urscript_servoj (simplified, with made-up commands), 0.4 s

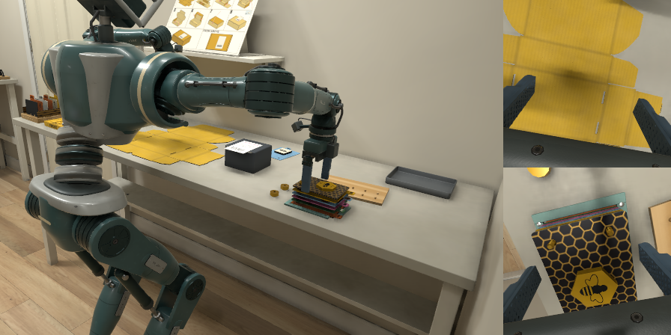R joints 52 105 -63 112 95 -78 -83, 298 -507 868, -1 0 -100, 100 4 -1, 110. L joints 109 45 -87 128 -92 92 -96, 400 139 1005, 38 1 -93, 3 -100 0, 110. Torso joints 317. Base. Camera -566 -916 1251, 76 55 -35, 60 -80 5
right: servoj([0.9122, 1.8284, -1.0949, 1.9548, 1.6605, -1.3691, -1.4550])
right: rq_move(1)
left: servoj([1.8951, 0.7787, -1.5183, 2.2288, -1.6043, 1.6110, -1.6672])
left: rq_move(0)
set_torso([0.317])
set_base([0.000, 0.000, 0.0000])

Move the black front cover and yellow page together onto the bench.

right: servoj([0.8932, 1.8171, -1.1219, 1.9511, 1.6416, -1.3270, -1.4498])
right: rq_move(52)
